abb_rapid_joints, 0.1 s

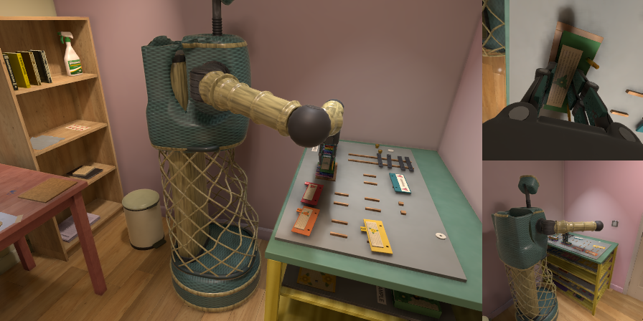R joints 87 43 80 125 -99 -82 -1, 570 -83 63, 1 0 -100, 99 -11 1, 31. Torso joints 711. Base. Camera 470 -1342 632, -20 88 -43, 97 23 0
MoveAbsJ [86.6,42.9,80.4,125.1,-99.3,-81.8,-0.9], vmax, fine, tool0;
g_MoveTo 31.4;
Set_torso [711.5];
Set_base [0.0,0.0,0.0];

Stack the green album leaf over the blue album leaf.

MoveAbsJ [86.7,42.9,80.5,125.1,-99.2,-81.8,-0.9], vmax, fine, tool0;
g_MoveTo 41.6;
